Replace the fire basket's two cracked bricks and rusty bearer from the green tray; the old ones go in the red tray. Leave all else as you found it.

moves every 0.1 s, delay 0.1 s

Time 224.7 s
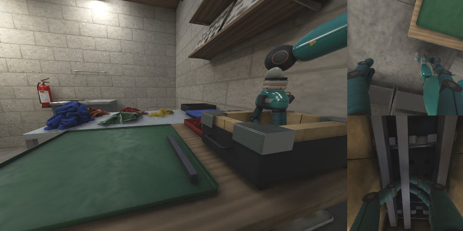C512 R576535346500600508525508403010t500486645i512514646m488514646e622451288 L396477232500600500590500543126t500575645i512426647m488426647e380445163 E474512

hold
R499499499t500517492i500486494m500486494
R499498499t500501500i500499500m500499500
R500497499t500499500i500501500m500501500
R500496499t500498500i500503500m500503500
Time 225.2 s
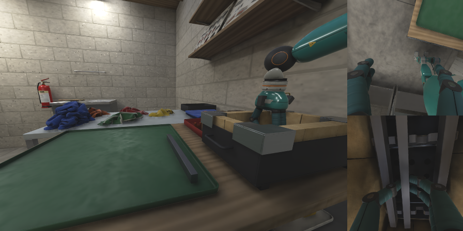C512 R576536346500600508525508403012t500485645i512514647m488514646e622451288 L396477232500600500590500543126t500575645i512426647m488426647e380445163 E474512

R500497499t500498499i500504499m500504499
R500497500t500498499
R500492500m500502500
R500484500i500502501
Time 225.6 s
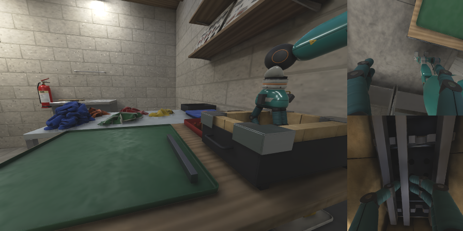C512 R576534346500600508525508403019t500481645i512518646m488518646e622451288 L396477232500600500590500543126t500575645i512426647m488426647e381445163 E474512

R500473499t500499500m500501500
R499462499i500501500m500501500
R493453500500495500500t500499501m500501501
R484451499499488500500t500499501
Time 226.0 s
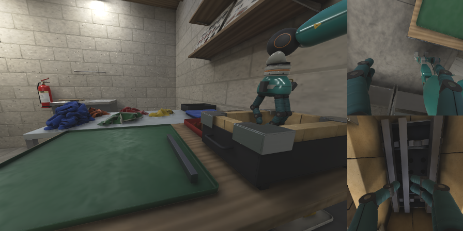C512 R576522346500600508525508404022t500480645i512520647m488519646e623448285 L396477232500600500590500543126t500575645i512426647m488426647e380445163 E474512

R466462497498481500500
R450477496498475499500t500499500
R440489496499470499500e475508536
R438496495499467499500e469507538
